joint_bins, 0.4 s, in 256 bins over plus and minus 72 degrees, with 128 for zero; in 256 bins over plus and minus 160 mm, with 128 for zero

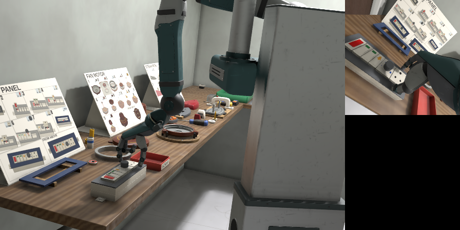R joints -67 70 118 -46 3, 215 408 64, -2 3 -100, 43 90 2, 35, tips 16 12 124, 16 81 125, 6 44 71. Torso joints 860. Base. Camera -1019 438 504, 97 -12 -22, -10 -99 10

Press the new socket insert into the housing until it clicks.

128 124 121 140 128 94 128 128 128 128 128 128 128 128 129 128 128 128 128
